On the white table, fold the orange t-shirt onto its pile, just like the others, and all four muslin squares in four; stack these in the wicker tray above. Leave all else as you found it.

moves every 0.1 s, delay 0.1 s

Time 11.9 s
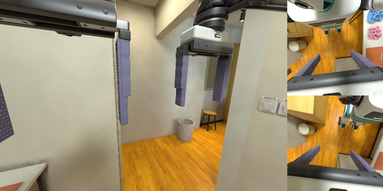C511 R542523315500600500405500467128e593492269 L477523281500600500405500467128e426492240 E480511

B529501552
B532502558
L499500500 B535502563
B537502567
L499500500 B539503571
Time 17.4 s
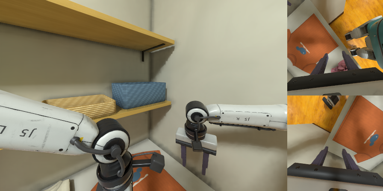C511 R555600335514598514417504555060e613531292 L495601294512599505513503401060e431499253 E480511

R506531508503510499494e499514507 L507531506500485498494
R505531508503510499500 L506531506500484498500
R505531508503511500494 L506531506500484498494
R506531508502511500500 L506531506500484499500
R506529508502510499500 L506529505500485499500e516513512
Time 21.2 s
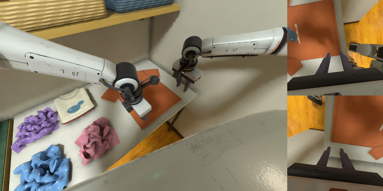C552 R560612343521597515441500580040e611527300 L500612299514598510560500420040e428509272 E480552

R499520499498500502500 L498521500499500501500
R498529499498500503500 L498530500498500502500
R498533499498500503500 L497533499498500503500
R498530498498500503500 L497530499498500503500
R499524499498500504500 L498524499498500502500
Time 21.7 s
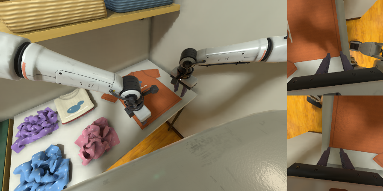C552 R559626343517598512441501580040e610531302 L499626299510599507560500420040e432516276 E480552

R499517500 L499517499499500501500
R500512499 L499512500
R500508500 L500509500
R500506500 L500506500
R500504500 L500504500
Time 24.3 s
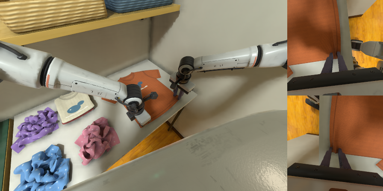C552 R559633343514599510441500580027e609535303 L499634299509599506560500420018e435522278 E480552

R501503499500500500491
hold
hold
R501503500500500499494 L499503500500500500492
Re497497502
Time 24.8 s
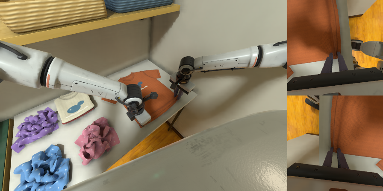C552 R559633343514599511440499580018e609535303 L499634299508599506560500420020e435522278 E480552

hold
hold
hold
R501503499499500500496 L499503500500500500496
hold
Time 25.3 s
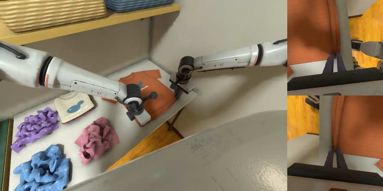C552 R559633343514598511440500580007e608534303 L499633299509599506560500420007e435522278 E480552

R501503500500500500500
hold
R500503500500500500495 L499503500500500501495
hold
hold
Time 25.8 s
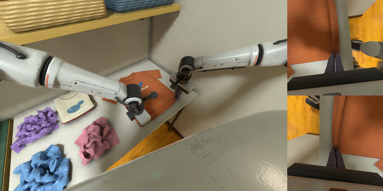C552 R559633343514598511440500580004e609534303 L499633299509599507560500420004e435522278 E480552

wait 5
R501498500 L499498500
R501492500 L499492500
R500484500 L500484500
R500479500 L500479500
R500478500 L500477500
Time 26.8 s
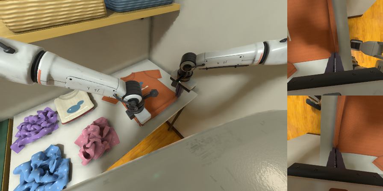C552 R559628343514598511440500580004e610533302 L499628299508599507560500420004e434519277 E480552

R500479500 L500478500e497487496
R500483500 L500483500e498489497
R500488500 L500489500e499494498
L500495500e498496498
R500499500
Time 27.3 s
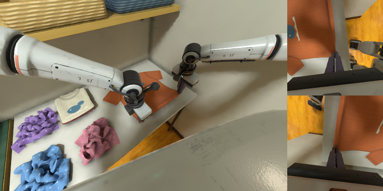C552 R559619343514598511440500580004e612530300 L499620299508599507560500420004e432514275 E480552

hold
hold
hold
hold
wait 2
R500492500 L500492500
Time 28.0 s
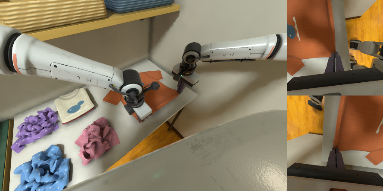C552 R559619343514598510440500580004e612530300 L499620299508599507560500420004e432513275 E480552

R501483500 L500483500500500499500
R501474499500500499500 L500474499
R500469499 L500469499500501499500
R500467498500500499500 L500467498501501499500
R501467498 L501467498501500499500
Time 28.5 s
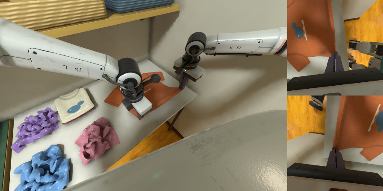C552 R559609342514598511440500580004e613528298 L499609299510599507559500420004e429508272 E480552

R501467498 L501467498
R501467498500500499500e501488496 L501467497500500499500
R502467498 L502467497
R501467497 L502467496501500499500
R502468497501501499500 L502467497501500499500e496484488
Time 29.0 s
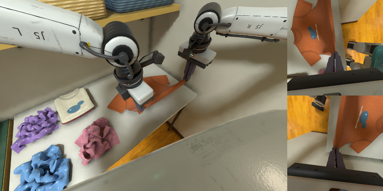C552 R560590341515598511440500580004e614522295 L499590297512599508559500420004e425500267 E480552

R502468496 L502467496500500499500
R501467496500500499500 L502467496500500499500
R501467497 L501468497501500499500
R502468496500500499500 L502468496
R502468495e497487497 L502467495
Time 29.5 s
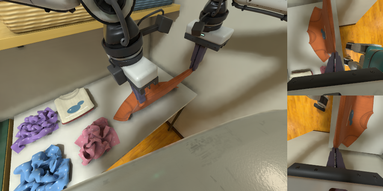C552 R560572339516598512440500580004e614518294 L500572295514599510560500420004e422493261 E480552

R503468495e497485496 L502467495
R503467494 L503468494
R503468493e497485495 L504469493
R503468493e497479491 L504468492
R504468493e497478489 L504468492
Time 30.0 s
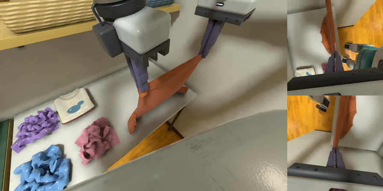C552 R562554336517598512440500580004e613510292 L502554292514598510560500420004e423487256 E480552

R504468492e497483491 L504468491
R504468491e496483491 L504468491
R505469491e496479487 L504470491
R504476493e496480486 L504476493
R502484496e497485489 L503484495
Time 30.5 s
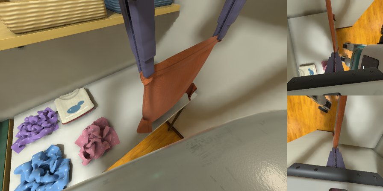C552 R564536331517598512440500580004e611499285 L504536287514598510560500420004e426481251 E480552

R501492498 L501492498
hold
hold
hold
hold
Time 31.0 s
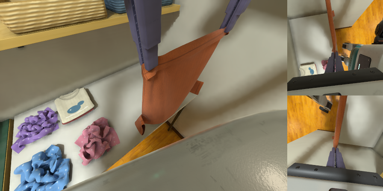C552 R565532330517598512440500580004e610495283 L505532286514599510560500420004e427480250 E480552

hold
hold
hold
hold
hold
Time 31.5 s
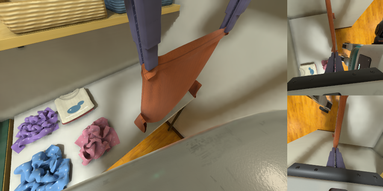C552 R565532330517598512440500580004e610496283 L505532286514599510560500420004e427480250 E480552

hold
hold
hold
hold
hold
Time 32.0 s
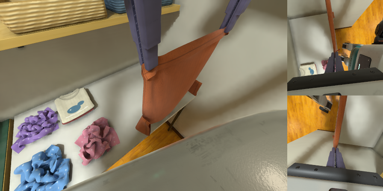C552 R565532330517598512440500580004e610496283 L505532286514599510560500420004e427480250 E480552

hold
hold
hold
hold
hold
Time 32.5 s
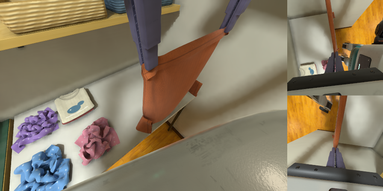C552 R565532330517598512440500580004e610496283 L505532286514599510560500420004e427480250 E480552

hold
hold
hold
hold
hold
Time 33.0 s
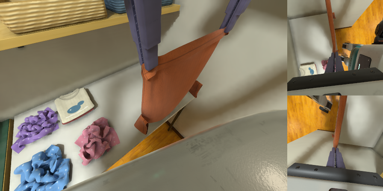C552 R565532330517598512440500580004e610496283 L505532286514599510560500420004e427480250 E480552

hold
hold
hold
hold
hold
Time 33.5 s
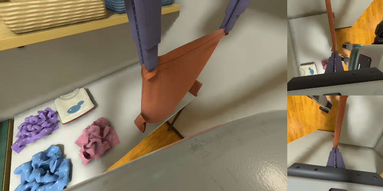C552 R565532330517598512440500580004e610496283 L505532286514599510560500420004e427480250 E480552

hold
hold
hold
hold
hold
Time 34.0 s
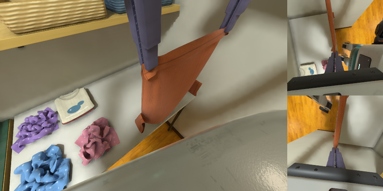C552 R565532330517598512440500580004e610496283 L505532286514599510560500420004e427480250 E480552

hold
hold
hold
hold
hold
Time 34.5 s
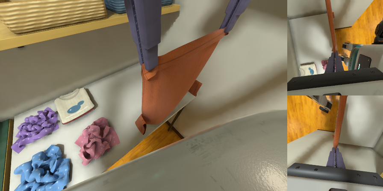C552 R565532330517598512440500580004e610496283 L505532286514599510560500420004e427480250 E480552

hold
hold
hold
hold
hold
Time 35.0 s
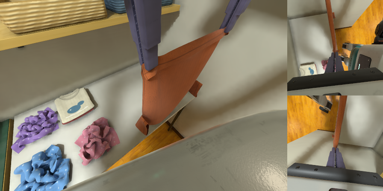C552 R565532330517598512440500580004e610496283 L505532286514599510560500420004e427480250 E480552

hold
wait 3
Le499506506
Le497515516
Le497521522
Le499523523
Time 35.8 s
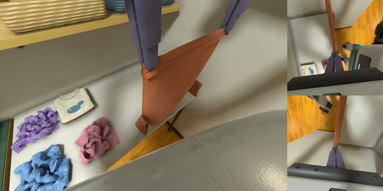C552 R565531330517598512440500580004e610495283 L505531286514598510560500420004e427483253 E480552

Le501524523
Le504524522
Le504517515
hold
hold
